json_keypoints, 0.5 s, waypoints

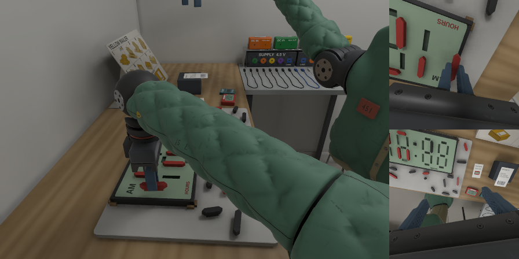R 555 -419 409, 0 0 -100, 0 -100 0, 110. L 789 -29 75, 0 0 -100, 33 94 0, 13. Camera 832 403 450, -28 -82 -50, -94 33 -3
{"right": {"points": [555.0, -419.3, 528.8, 554.8, -354.1, 408.9, 554.8, -484.1, 408.7]}, "left": {"points": [788.5, -29.3, 194.6, 794.1, -13.4, 74.7, 783.3, -44.3, 74.6]}}

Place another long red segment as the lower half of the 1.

{"right": {"points": [555.8, -419.1, 527.9, 555.5, -353.9, 408.0, 555.5, -483.9, 407.7]}, "left": {"points": [736.7, -82.9, 185.0, 740.6, -73.7, 65.0, 732.5, -92.0, 65.0]}}
